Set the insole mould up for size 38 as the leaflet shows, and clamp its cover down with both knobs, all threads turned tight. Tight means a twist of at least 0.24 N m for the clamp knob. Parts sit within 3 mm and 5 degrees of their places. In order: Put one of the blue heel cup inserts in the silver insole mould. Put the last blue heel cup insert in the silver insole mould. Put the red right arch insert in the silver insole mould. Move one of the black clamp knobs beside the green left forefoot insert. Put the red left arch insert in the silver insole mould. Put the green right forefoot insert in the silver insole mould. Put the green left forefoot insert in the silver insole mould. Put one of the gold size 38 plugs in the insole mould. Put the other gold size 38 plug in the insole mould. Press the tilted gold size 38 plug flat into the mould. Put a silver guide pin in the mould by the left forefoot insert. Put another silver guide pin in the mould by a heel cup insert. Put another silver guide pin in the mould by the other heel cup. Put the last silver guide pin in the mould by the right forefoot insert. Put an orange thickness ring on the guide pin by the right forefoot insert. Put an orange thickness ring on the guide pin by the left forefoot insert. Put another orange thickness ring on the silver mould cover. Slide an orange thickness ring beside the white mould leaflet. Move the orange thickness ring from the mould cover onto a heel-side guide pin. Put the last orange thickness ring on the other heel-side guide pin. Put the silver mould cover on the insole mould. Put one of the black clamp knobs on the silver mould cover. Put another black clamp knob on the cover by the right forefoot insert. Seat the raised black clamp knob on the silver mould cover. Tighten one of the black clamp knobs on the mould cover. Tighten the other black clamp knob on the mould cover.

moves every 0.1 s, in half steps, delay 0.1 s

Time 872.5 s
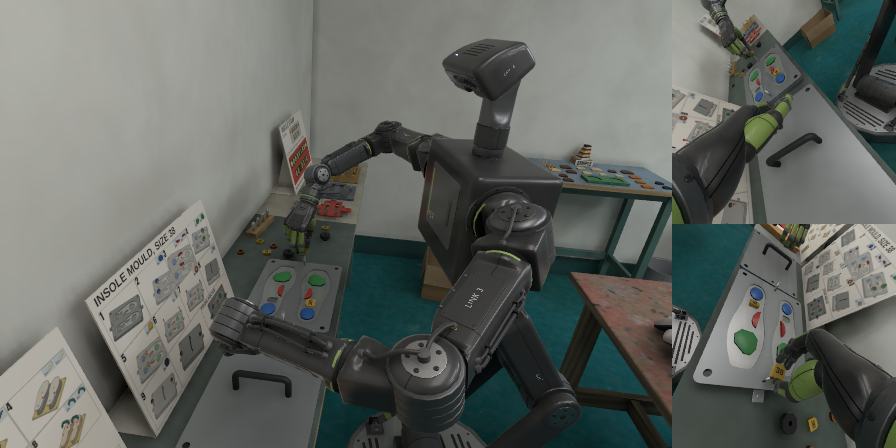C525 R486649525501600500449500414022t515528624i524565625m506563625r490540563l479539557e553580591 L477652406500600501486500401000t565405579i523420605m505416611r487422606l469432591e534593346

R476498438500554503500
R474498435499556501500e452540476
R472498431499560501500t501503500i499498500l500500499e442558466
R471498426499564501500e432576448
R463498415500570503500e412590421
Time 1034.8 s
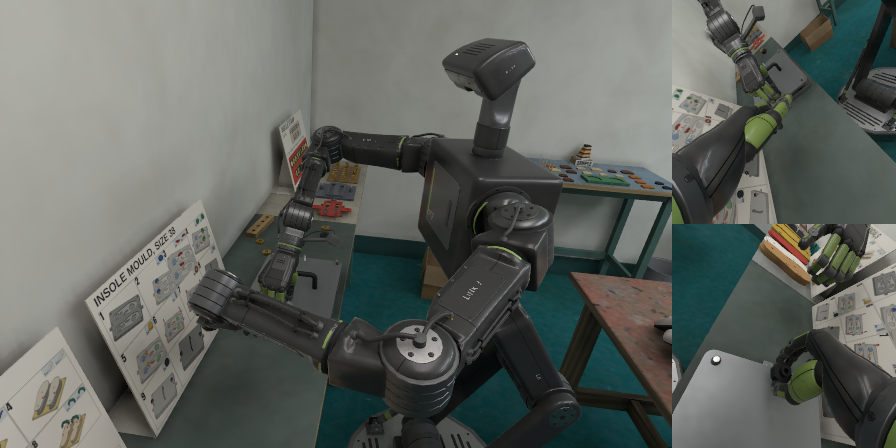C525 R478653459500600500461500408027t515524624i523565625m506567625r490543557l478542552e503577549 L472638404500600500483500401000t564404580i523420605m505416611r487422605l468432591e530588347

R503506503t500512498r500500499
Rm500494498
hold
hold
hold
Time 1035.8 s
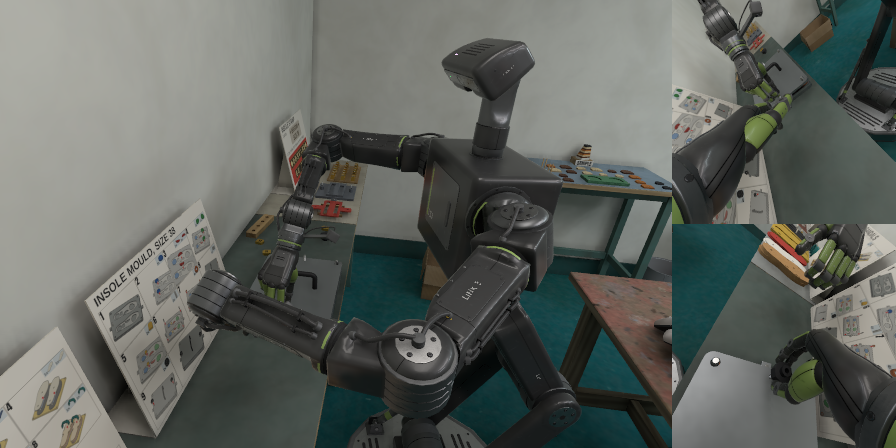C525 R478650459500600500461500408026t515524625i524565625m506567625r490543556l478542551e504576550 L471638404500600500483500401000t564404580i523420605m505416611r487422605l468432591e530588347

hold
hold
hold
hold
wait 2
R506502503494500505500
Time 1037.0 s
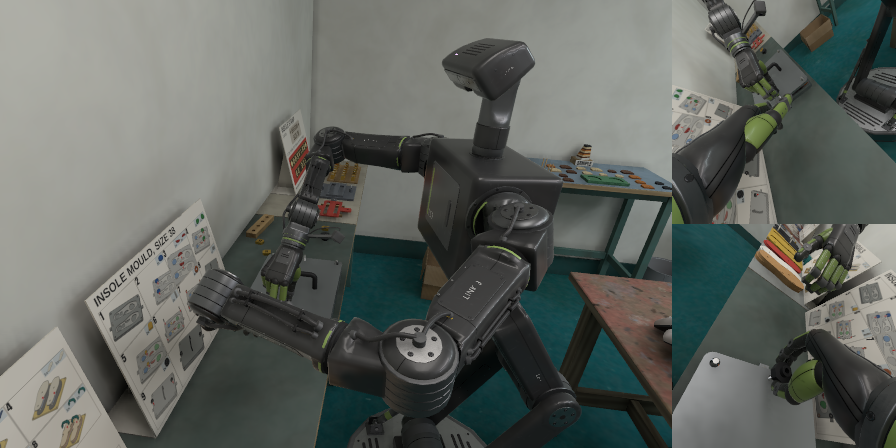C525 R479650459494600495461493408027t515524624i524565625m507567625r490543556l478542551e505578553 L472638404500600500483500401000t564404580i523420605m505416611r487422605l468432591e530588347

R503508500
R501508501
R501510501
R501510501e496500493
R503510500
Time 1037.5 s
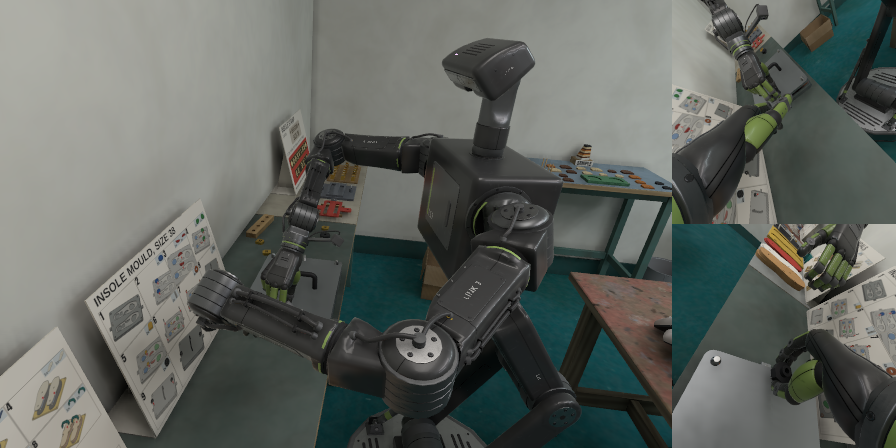C525 R479653459494600495461493408027t515524624i524565625m507567625r490543556l478542551e505580553 L471638404500600500483500401000t564404580i523420605m505416611r487422605l468432591e530588347

R504510502
R503510503t501511498i499496499m499494498
Rt501512498
Rt501511498
R503500500t501508499i500497500m500495498
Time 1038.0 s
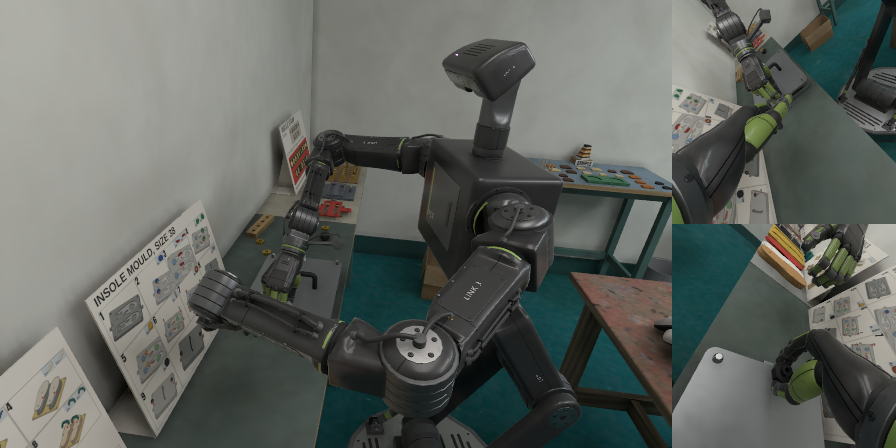C525 R479655459494600495461493408026t515524624i524564625m506567625r490543556l478542551e505581552 L471638404500600500483500401000t564404580i523420605m505416611r487422605l468432591e530588347

R503498500
hold
Ri499498499
hold
hold
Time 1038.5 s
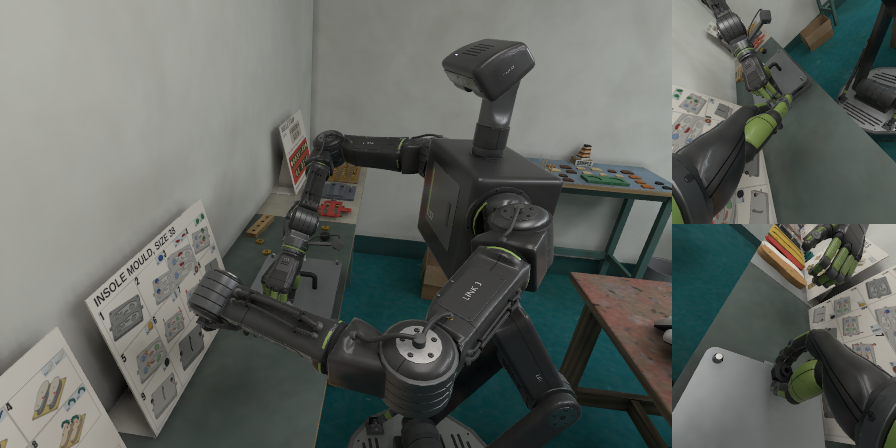C525 R479655459494600495461493408027t515524625i524564626m506566625r490543556l478542551e505581552 L471638404500600500483500401000t564404580i523420605m505416611r487422605l468432591e530588347

Lt502503501i500499502
Lt511522514i500494511m500497503r500505499l500501500
Lt506553533i500485518m500494507r500520491l501507497
Lt478579541i501479514m501483512r502532476l506521487
Lt446579529i501486507m501483510r503529466l509526477
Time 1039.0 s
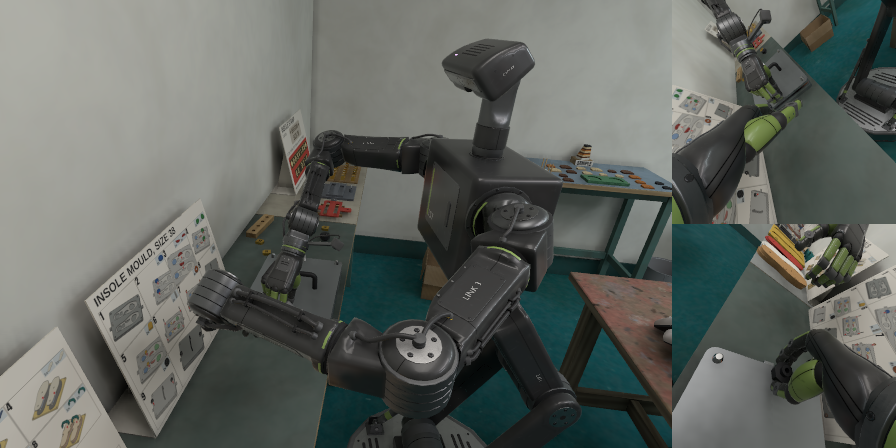C525 R479655459494600495461493408027t515524625i523564625m506566625r490543556l478542551e505581552 L471638404500600500483500401001t575427596i523411618m505412615r487430603l469434590e530588347

Lm501490505r503516473l513518477
Rt500509498 Lt472530498i500498500m501495502l506507484
Lr500502495l501501493
Lt493507498l501500496
Rt500506499m500497499 L503498506500496500500t494490501i500509501m500508500l501500498
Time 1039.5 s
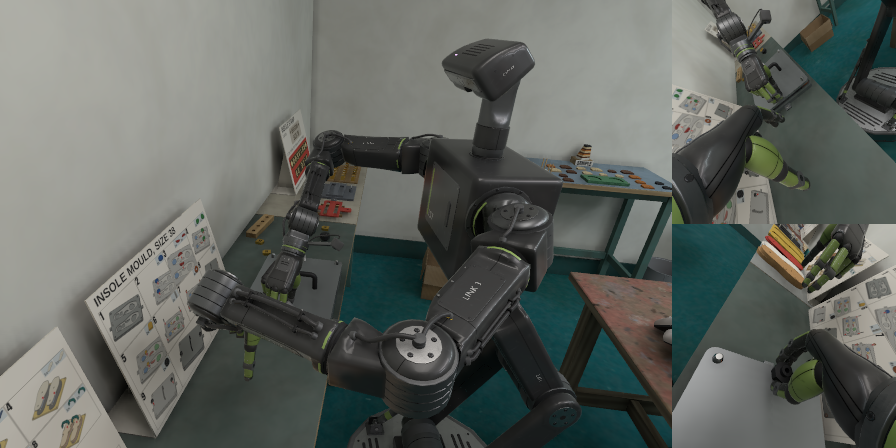C525 R479655459494600495461493408027t515524625i523564625m506566625r490543556l478542551e505581552 L471638404500600500483500401096t521511623i524395624m506394625r490460567l478461562e530588347

Rt500502500i500499500m500499500 L505498520500480500500t496483501i500515501m500512500
R503492500t500499500i500501500m500501500 L508500536500460500500i500513501m500512500
R503478500t500497500i500504500m500503500 L509502549500440500500t499490500i500511500m500512500
R503464503t500495500i500507500m500505500 L510502556500426500500t499487500i500511500m500512500
R503454516500496500500t500491500i500513500m500511500r500498504l500500503 L509502554500422500500t500492500i500510500m500512500
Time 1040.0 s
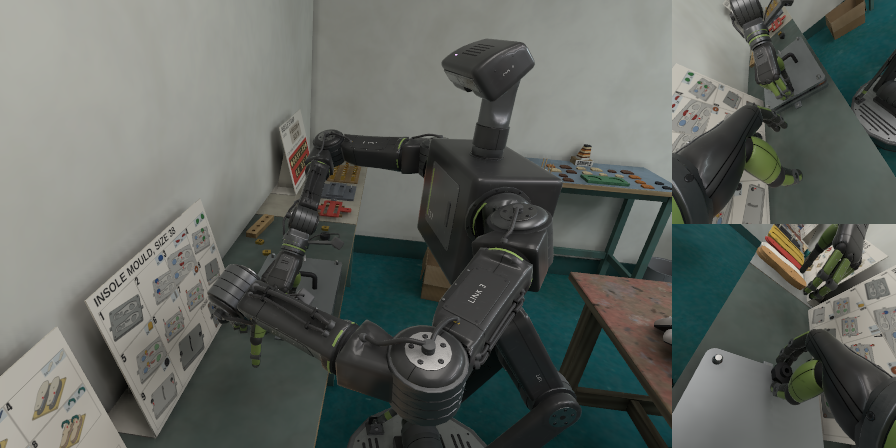C525 R479652459494600495461493408032t515521625i523567625m506569625r490543556l478542551e505578553 L473639412500600500517500402066t515493624i523413626m506411625r490460566l479461560e535589343

R506450530500492500500t500494500i500510500m500509500r500499504l501498505 L507500550500426500500t500495500i500504500m500510500
R512458552501488499500m500505500r500499507l500499503 L506500546501430501500t500497500i500505500m500505500
R517474579501484499500r500499505l501498505 L506500543501430501500m500503500
R520484600501480499500r500499505 L508500541500428500500t500501500i500501500m500501500
R524492613501476499500t500501500r500500502 L508500544500422500500t501493499i500504499m500505499r500500499l500500499
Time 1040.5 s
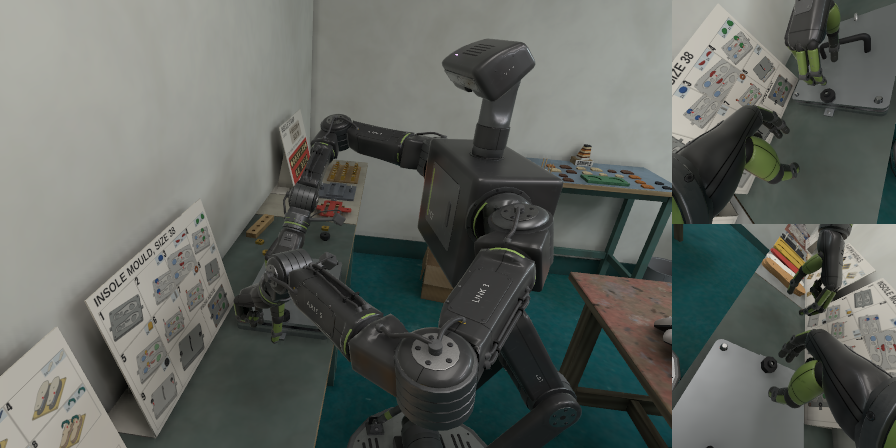C525 R481643470495600495469494405049t515514625i523578625m506578625r490541563l478540556e511570562 L474640423500600500570500429047t515485625i523423626m506422625r490460566l479461560e535588343

R526498622503472497500r500500501l500500502 L506500546501416501500t500498500i500501500m500501500
R528500626503466497500l500500501 L505500547501414501500t500493499i500504499m500503499
R528500629503464497500 L505500547499412501500t500502500i500499500m500498500
R528500629503464497500 L508502547499410501500t500502500r500500501
R529500630504462496500 L508502547500410500500m500498501e439528620
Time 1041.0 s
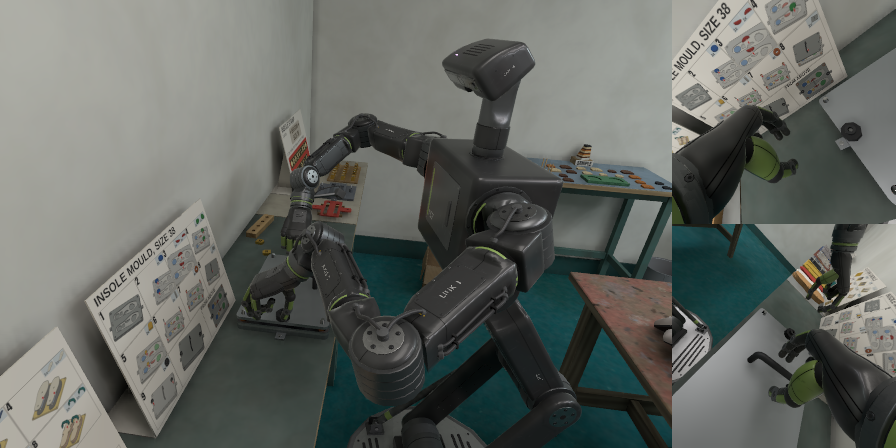C525 R488642501497600495495495400048t515515625i523578625m506578625r490540566l478539559e533573582 L476640435500600501600500496039t515480624i523426625m506425625r490460566l478461559e522596359

R529500630504460496500 L509504549500412497500e441500623
R529498630504460496500 L510504550497412497500e444472623
R529498630504462499500 L510506550499410499500e448436625
R530498629504462499500 L509510551499412499500e460422620
R530498632506464497500 L508516547499418501500e476438613
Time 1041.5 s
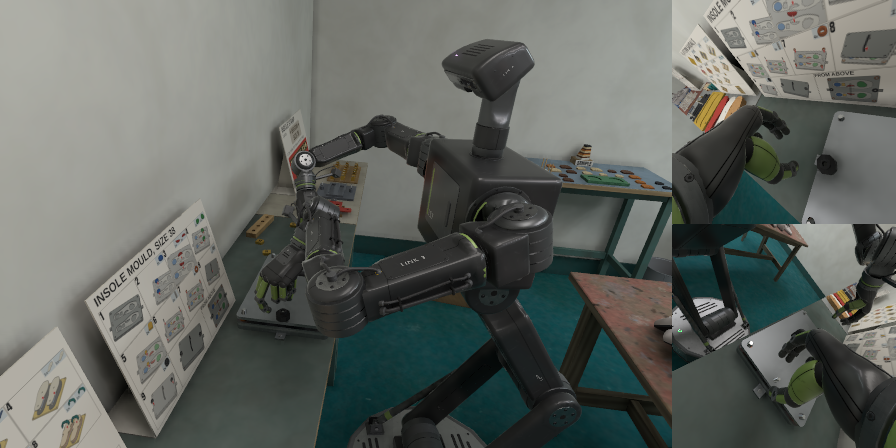C525 R495642536499600496530497405048t515515625i523578625m506578625r490540566l478539559e549575590 L478642449500600501572499570044t515483624i523424625m506423625r490460566l478461559e507593391

R529500630506466497500 L508524541500428500500e492476596
R529506627506466497500 L507530526500450500500e503504562
R528520620506468497500 L504532510501472499500e505518533
R525548596506472497500 L503522500501488499500
R519572566504478499500
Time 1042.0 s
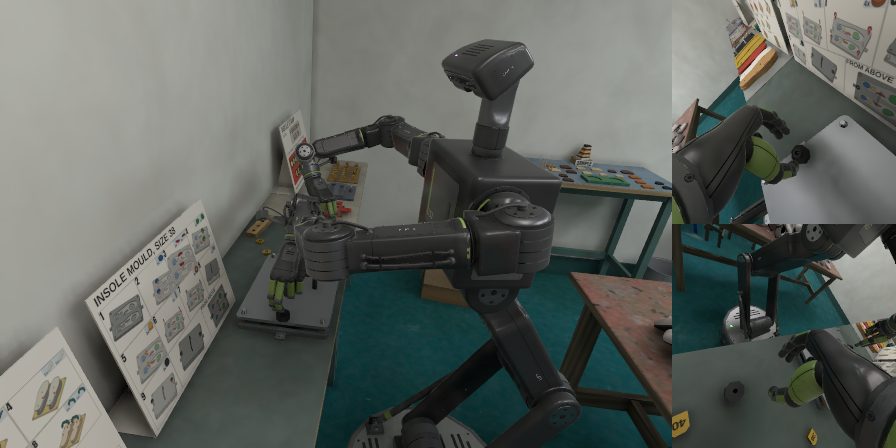C525 R503644570499600498558499418048t515515625i523578625m506578625r490540566l478539559e555575591 L479649458500600500524500597044t515483624i523424625m506423625r490460566l478461559e505587411

R512574537504484499500
R506556513
R504530502503496500500
hold
hold
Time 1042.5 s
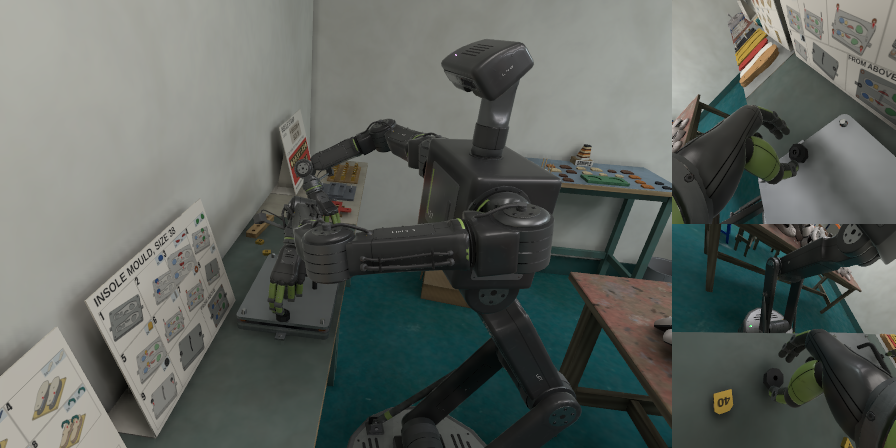C525 R505660579500600500567500426048t515515625i523578625m506578625r490540566l478539559e550578590 L479650458500600500523500597044t515483624i523424625m506423625r490460566l478461559e505588412

hold
hold
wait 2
R502498496
R500496494
hold
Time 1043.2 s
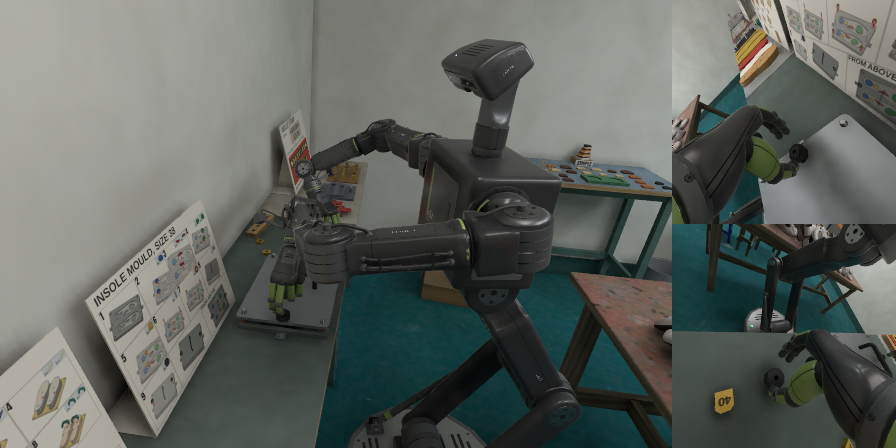C525 R505660579500600500567500426048t515515625i523578625m506578625r490540566l478539559e550578590 L479650458500600500523500597044t515483624i523424625m506423625r490460566l478461559e505588412

hold
hold
R501486499 L504516502t500495500i500505500m500505500
R500476500500502500500 L506534503
R496486501 L507538502t500495500i500505500m500505500
